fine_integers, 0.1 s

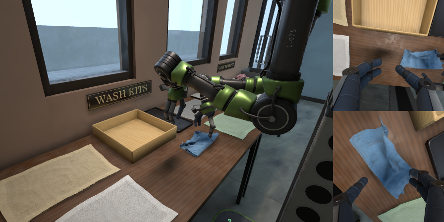R 358 -19 85, 5 -1 -100, 91 -42 5, 92, tips 0 -55 146, 12 54 147, -12 54 147. L 394 189 209, 5 0 -100, 1 -100 0, 30, tips 0 24 146, 12 -23 147, -12 -23 147. Base. Camera -16 749 546, 58 -71 -41, -76 -64 4
35833,-1867,8462,26170,16685,578,9159,0,-5510,14596,1151,5358,14652,-1152,5358,14689,39437,18902,20883,31372,201,825,2954,0,2392,14568,1151,-2269,14673,-1151,-2275,14674,0,0,0

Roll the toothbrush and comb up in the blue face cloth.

35231,-1101,6921,24341,19024,829,9220,0,-5539,14592,1151,5396,14648,-1151,5381,14675,39167,20475,20629,31365,193,1549,3014,0,2420,14574,1152,-2345,14712,-1152,-2287,14714,-7,3,0
